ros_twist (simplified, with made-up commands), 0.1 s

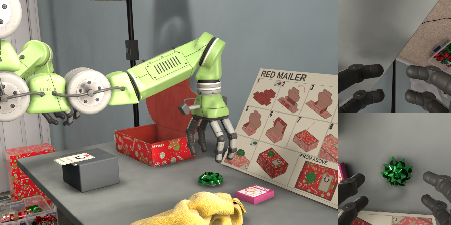R 479 -464 845, 0 0 -100, 33 94 0, 78, tips 18 -48 146, 18 47 147, -18 47 147, -18 -47 146. L 541 123 860, 36 2 -93, -5 100 0, 27, tips 18 21 130, 18 -22 130, -18 -21 131, -18 21 131. Base. Camera -498 -1027 1169, 80 56 -19, 57 -82 -5

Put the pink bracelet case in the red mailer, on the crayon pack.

right_twist: {linear: {x: -0.095, y: -0.187, z: -0.024}, angular: {x: -0.01, y: 0.02, z: 0.11}}
right_gripper: {position: 0.079}
right_thumb: {thumb_x: 0.000, thumb_y: 0.000, thumb_z: 0.000}
right_index: {index_x: 0.000, index_y: 0.000, index_z: 0.000}
right_middle: {middle_x: 0.000, middle_y: 0.000, middle_z: 0.000}
right_ring: {ring_x: 0.000, ring_y: 0.000, ring_z: 0.000}
left_twist: {linear: {x: 0.000, y: 0.000, z: 0.000}, angular: {x: 0.00, y: 0.00, z: 0.00}}
left_gripper: {position: 0.027}
left_thumb: {thumb_x: 0.000, thumb_y: 0.000, thumb_z: 0.000}
left_index: {index_x: 0.000, index_y: 0.000, index_z: 0.000}
left_middle: {middle_x: 0.000, middle_y: 0.000, middle_z: 0.000}
left_ring: {ring_x: 0.000, ring_y: 0.000, ring_z: 0.000}
cmd_vel: {linear: {x: 0.000, y: 0.000}, angular: {z: 0.00}}
